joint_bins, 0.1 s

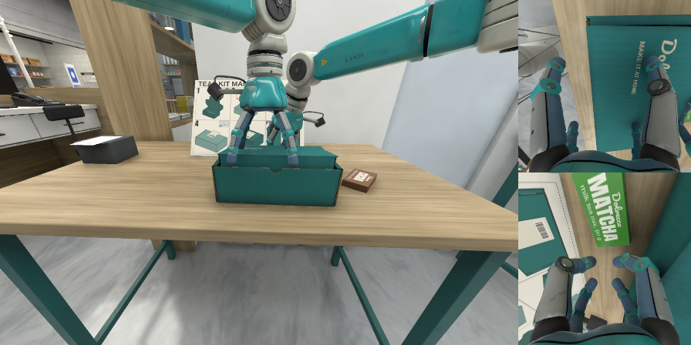R joints 88 28 -82 51 -90 57 92, 677 -100 67, 36 20 -91, -64 76 -8, 36, tips 0 -25 123, 24 0 123, 0 25 123, -25 0 123. L joints 99 13 -81 59 -80 87 102, 495 -39 111, -4 1 -100, 80 60 -3, 126, tips 0 74 123, 73 0 123, 0 -73 123, -74 0 122. Torso joints 367. Base. Head -4 24. Camera 170 -7 211, 91 -7 -41, -7 -100 0

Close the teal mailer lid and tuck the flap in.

128 128 128 128 128 128 128 75 128 128 128 128 128 128 128 128 128 128 128 128 127 125 128 120 130 132 124 255 128 128 128 128 128 128 128 128 128 128 128 128 128 128 128 128 128 128
